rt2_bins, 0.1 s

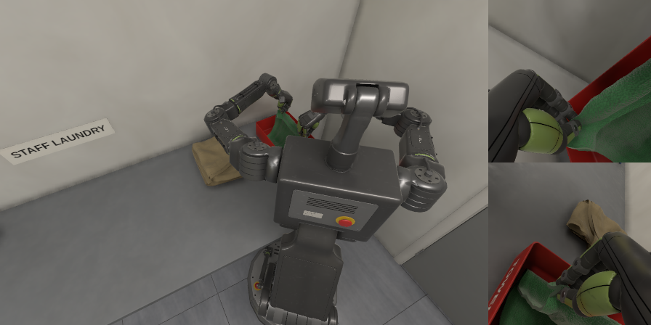R 434 75 187, 5 9 -99, -62 78 4, 0, tips 15 39 125, 22 52 126, 3 50 126, -13 47 122, -27 48 109. L 589 206 188, 6 9 -99, -65 76 3, 0, tips 18 -46 122, 17 -60 127, 3 -51 124, -13 -48 122, -27 -50 109. Base. Camera -408 115 973, 61 19 -77, 25 -97 -4

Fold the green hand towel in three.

0 128 128 147 127 126 127 255 128 128 128 128 128 128 128 128 128 128 128 128 128 128 128 128 127 147 127 126 127 255 128 128 128 128 128 128 128 128 128 128 128 128 128 128 128 128 128 128
